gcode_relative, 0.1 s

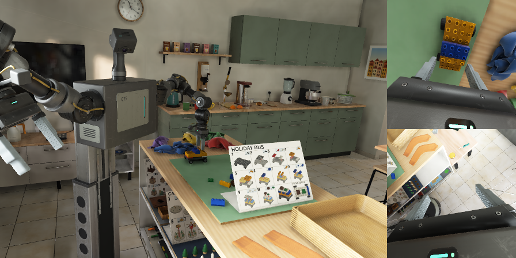R 456 -672 490, 49 27 -83, 40 -91 -6, 110. L 180 602 110, 0 0 -100, -75 66 0, 71. Base. Camera 975 -1013 702, -45 85 -26, 88 48 5

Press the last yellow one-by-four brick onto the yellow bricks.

T2 G91 G1 X5.0 Y-4.0 Z3.7 A0.0 B0.0 C-2.3 S71.4
